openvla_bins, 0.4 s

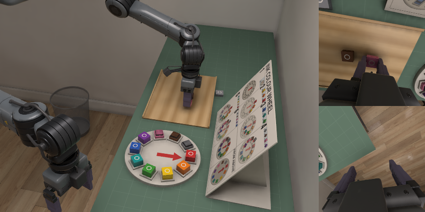R -211 225 823, -2 79 61, -53 51 -68, 94. L 113 -21 1354, -2 79 61, -24 59 -77, 31. Base. Camera 1641, 2 -79 -61

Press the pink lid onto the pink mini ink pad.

128 128 128 128 128 128 255 102 132 77 128 109 114 55 128 128 128
